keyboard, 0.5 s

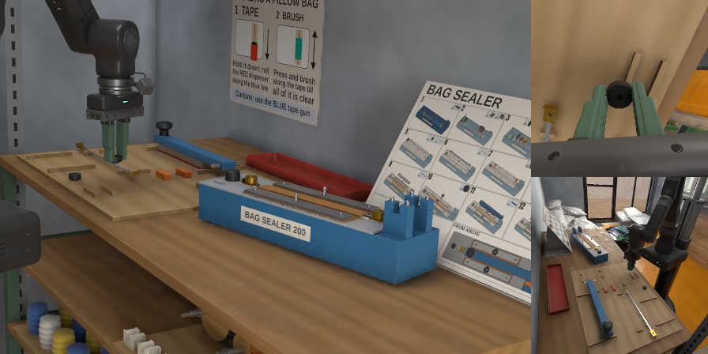R -280 375 1677, 0 100 -1, -58 -1 -82, 23. Base. Camera 461, 1 24 97, 100 -4 0

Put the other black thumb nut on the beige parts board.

> a65 f46 w37 x23
